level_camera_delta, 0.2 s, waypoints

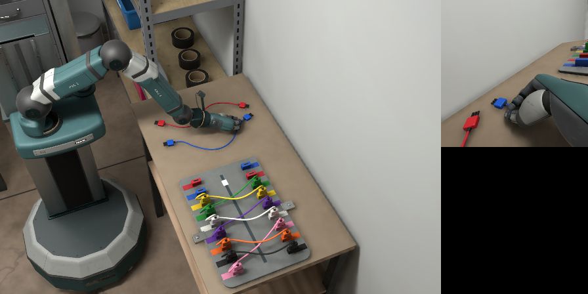R 60 1422 1345, 54 54 65, 77 0 -64, 0, tips 16 39 124, 16 55 126, 6 43 75. Base. Camera 1434, 0 76 65, 100 0 0

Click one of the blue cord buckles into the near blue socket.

R498496496500501500500t498500500m499500500 B500500500
